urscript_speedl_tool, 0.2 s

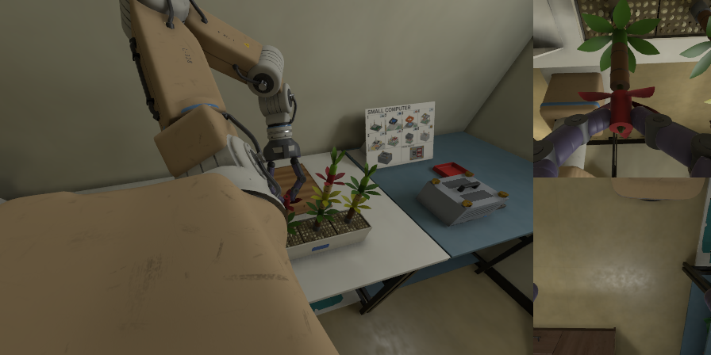R 380 308 -185, 0 100 0, -23 0 97, 126, tips 0 -74 146, 0 74 147. L 51 358 341, 13 87 -48, 97 0 25, 11, tips 0 13 145, 0 -14 146. Base. Head 77 40. Camera 615, 0 65 76, 100 0 0

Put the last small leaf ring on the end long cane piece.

speedl(in_tool([0.000, 0.000, 0.000, 0.00, 0.00, 0.00]), a=5) # right
rq_move(0) # right
set_thumb([0.000, 0.000, 0.000]) # right
set_index([0.000, 0.000, 0.000]) # right
speedl(in_tool([0.016, -0.001, 0.033, 0.00, 0.00, 0.00]), a=5) # left
rq_move(255) # left
set_thumb([0.000, 0.000, 0.000]) # left
set_index([0.000, 0.000, 0.000]) # left
set_base([0.000, 0.000, 0.00])
set_head([0.00, 0.00])
